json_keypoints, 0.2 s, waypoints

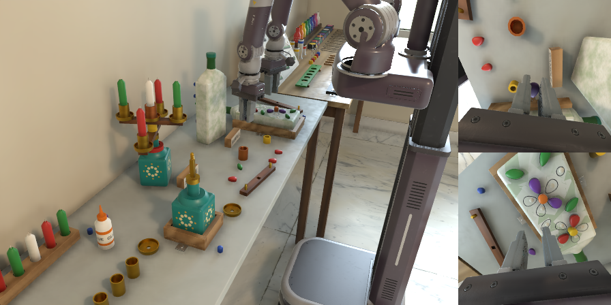R 391 -142 122, 0 0 -100, 38 93 1, 27. L 402 89 106, 1 1 -100, 96 -27 1, 17. Base. Camera -3 1253 659, 32 -81 -49, -92 -38 2
{"right": {"points": [391.0, -142.7, 242.3, 382.3, -163.9, 122.1, 400.0, -120.4, 122.4]}, "left": {"points": [401.5, 88.6, 225.9, 420.4, 84.1, 106.1, 384.6, 94.3, 105.8]}, "base": [0.0, 0.0, 0.000]}

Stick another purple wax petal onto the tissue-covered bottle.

{"right": {"points": [427.9, -174.1, 235.0, 424.1, -197.2, 115.0, 433.1, -151.0, 115.0]}, "left": {"points": [387.0, 34.5, 230.2, 402.6, 32.6, 110.2, 371.4, 35.8, 110.2]}, "base": [-0.1, 0.1, 0.000]}
